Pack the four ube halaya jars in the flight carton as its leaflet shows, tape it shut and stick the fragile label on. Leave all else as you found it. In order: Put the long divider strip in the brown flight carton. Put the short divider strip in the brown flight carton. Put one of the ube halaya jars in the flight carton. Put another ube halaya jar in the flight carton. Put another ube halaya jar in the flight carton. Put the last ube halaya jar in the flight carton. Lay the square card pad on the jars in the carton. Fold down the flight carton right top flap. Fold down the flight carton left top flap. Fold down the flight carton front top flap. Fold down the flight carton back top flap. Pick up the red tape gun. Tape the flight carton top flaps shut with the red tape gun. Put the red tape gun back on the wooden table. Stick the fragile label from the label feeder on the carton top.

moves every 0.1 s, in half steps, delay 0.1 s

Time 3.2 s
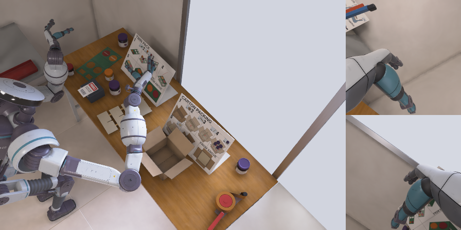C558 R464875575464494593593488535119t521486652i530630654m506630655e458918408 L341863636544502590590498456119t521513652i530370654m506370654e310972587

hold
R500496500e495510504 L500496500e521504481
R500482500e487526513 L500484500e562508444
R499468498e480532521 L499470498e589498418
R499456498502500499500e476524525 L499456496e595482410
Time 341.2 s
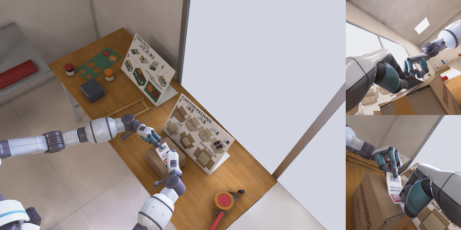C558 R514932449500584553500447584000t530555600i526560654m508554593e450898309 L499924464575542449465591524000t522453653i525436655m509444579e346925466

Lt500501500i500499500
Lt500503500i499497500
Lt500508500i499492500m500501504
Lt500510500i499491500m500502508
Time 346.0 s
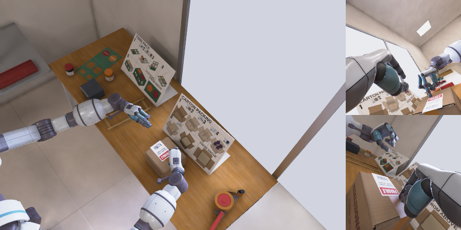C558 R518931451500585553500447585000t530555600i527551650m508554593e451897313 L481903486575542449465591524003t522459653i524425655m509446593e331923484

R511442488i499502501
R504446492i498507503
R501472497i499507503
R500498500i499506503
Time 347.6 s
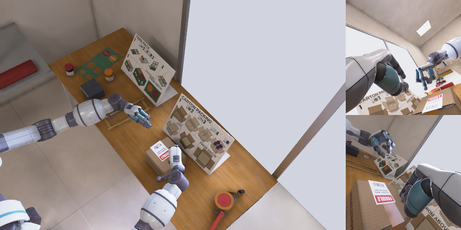C558 R513924454500585553500447585000t530555600i526560654m508554593e452893312 L481903486575542449465591524003t522459653i524425655m509446593e330923484

R432514550e498506507
R436514548e499506511
R445516543e497506511
R454522534e497508511
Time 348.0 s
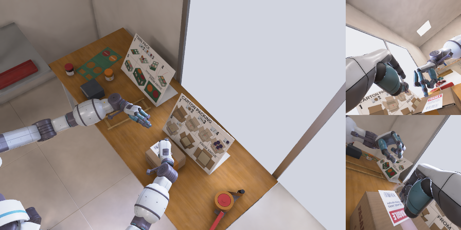C558 R499927465500585553500447585000t530555600i526560654m508554593e452894314 L481903486575542449465591524003t522459653i524425655m509446593e330923484

R473524521e494512508
R490528508e493516504
R503524497e494514500
R509518489e494510496
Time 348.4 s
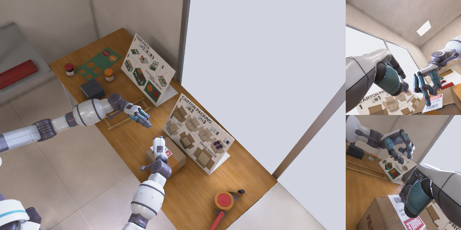C558 R495931468500585553500447585000t530555600i526560654m508554593e451897315 L481903486575542449465591524003t522459653i524425655m509446593e330923484

R515510482e497506490
R520508477i500498499
R523508474i500496499
R525506473i500496499
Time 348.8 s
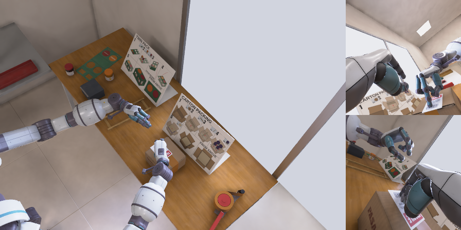C558 R498932465500585553500447585000t530555600i526563655m508554593e451898313 L480903486575542449465591524003t522459653i524425655m509446593e330923484

R525506473i500496499
R524500475
R517482482i501493498
R510466491i501493498
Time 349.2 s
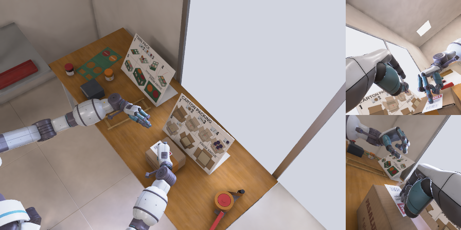C558 R503932460500585553500447585000t530555600i525562654m508554593e450898311 L480903486575542449465591524003t522459653i524425655m509446593e330923484

R503468497i500497499
Ri500499500
Ri500501500
R500500500
